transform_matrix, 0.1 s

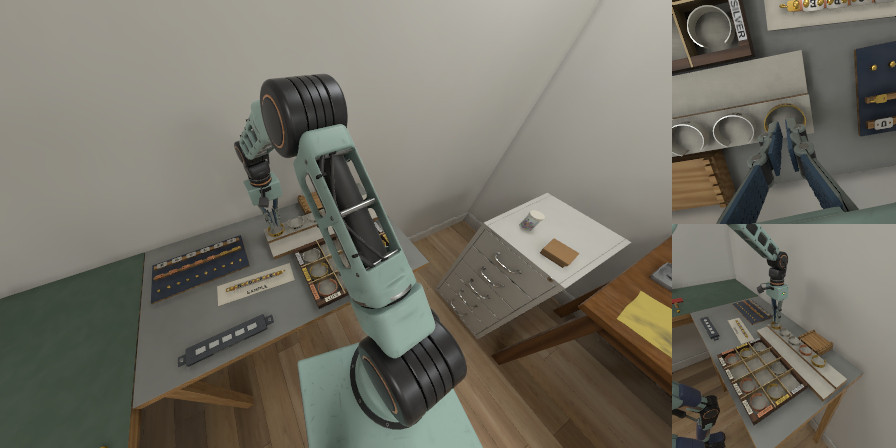R 571 187 84, -1 0 -100, -27 96 0, 9. Camera -5 114 683, 64 -17 -75, -26 -96 0
matrix: -0.963 -0.268 -0.007 0.571 -0.268 0.963 -0.005 0.187 0.008 -0.003 -1.000 0.084; gripper: 0.009

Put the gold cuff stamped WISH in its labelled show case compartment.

matrix: -0.963 -0.268 -0.006 0.570 -0.268 0.963 -0.005 0.188 0.007 -0.003 -1.000 0.066
